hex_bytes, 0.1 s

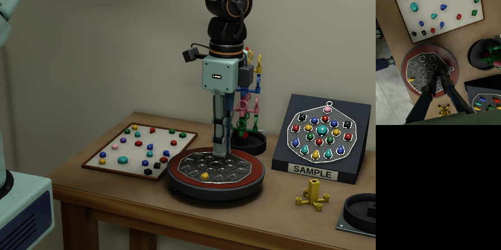R 75 500 1119, 0 100 -1, 38 1 93, 13. Base. Camera 575, 1 38 93, 100 -2 0

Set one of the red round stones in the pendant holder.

802809834800800800EF4800800800
